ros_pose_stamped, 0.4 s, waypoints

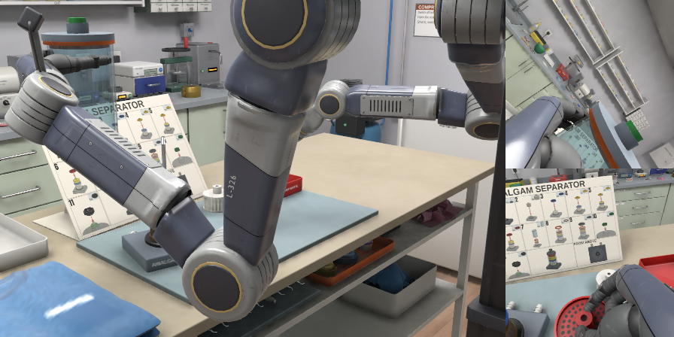R 560 -220 172, 26 59 -77, 91 -41 0, 7, tips 15 31 124, 16 62 125, 6 45 63, -10 42 56, -22 42 51. L 559 173 426, 34 -93 12, -94 -34 0, 94, tips 14 7 124, 20 -101 125, 4 -102 126, -13 -102 122, -28 -103 103. Base. Camera -280 663 515, 65 -70 -28, -73 -68 0
right_pose: {position: {x: 0.5596, y: -0.2197, z: 0.1724}, orientation: {x: -0.789, y: -0.511, z: -0.286, w: 0.188}}
right_gripper: {position: 0.0067}
right_thumb: {thumb_x: 0.0145, thumb_y: 0.0315, thumb_z: 0.1241}
right_index: {index_x: 0.0158, index_y: 0.0617, index_z: 0.1248}
right_middle: {middle_x: 0.0064, middle_y: 0.0447, middle_z: 0.0632}
right_ring: {ring_x: -0.0103, ring_y: 0.0422, ring_z: 0.0561}
right_little: {little_x: -0.0216, little_y: 0.0415, little_z: 0.0509}
left_pose: {position: {x: 0.5592, y: 0.1735, z: 0.4262}, orientation: {x: 0.545, y: -0.382, z: 0.612, w: 0.427}}
left_gripper: {position: 0.0939}
left_thumb: {thumb_x: 0.0141, thumb_y: 0.0072, thumb_z: 0.1243}
left_index: {index_x: 0.0202, index_y: -0.1011, index_z: 0.1255}
left_middle: {middle_x: 0.0037, middle_y: -0.1022, middle_z: 0.1258}
left_ring: {ring_x: -0.0129, ring_y: -0.1018, ring_z: 0.1217}
left_little: {little_x: -0.0280, little_y: -0.1032, little_z: 0.1029}
base: {forward: 0.0000, left: 0.0000, turn_left: 0.000}

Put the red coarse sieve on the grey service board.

right_pose: {position: {x: 0.5452, y: -0.2771, z: 0.0942}, orientation: {x: -0.789, y: -0.510, z: -0.285, w: 0.188}}
right_gripper: {position: 0.0000}
right_thumb: {thumb_x: 0.0165, thumb_y: 0.0453, thumb_z: 0.1201}
right_index: {index_x: 0.0173, index_y: 0.0502, index_z: 0.1213}
right_middle: {middle_x: 0.0064, middle_y: 0.0450, middle_z: 0.0630}
right_ring: {ring_x: -0.0106, ring_y: 0.0428, ring_z: 0.0558}
right_little: {little_x: -0.0212, little_y: 0.0415, little_z: 0.0508}
left_pose: {position: {x: 0.5590, y: 0.1732, z: 0.4269}, orientation: {x: 0.544, y: -0.381, z: 0.613, w: 0.428}}
left_gripper: {position: 0.0793}
left_thumb: {thumb_x: 0.0162, thumb_y: -0.0300, thumb_z: 0.1263}
left_index: {index_x: 0.0203, index_y: -0.0821, index_z: 0.1284}
left_middle: {middle_x: 0.0047, middle_y: -0.0900, middle_z: 0.1262}
left_ring: {ring_x: -0.0129, ring_y: -0.0964, ring_z: 0.1227}
left_little: {little_x: -0.0276, little_y: -0.1038, little_z: 0.1027}
base: {forward: -0.0001, left: 0.0000, turn_left: 0.000}
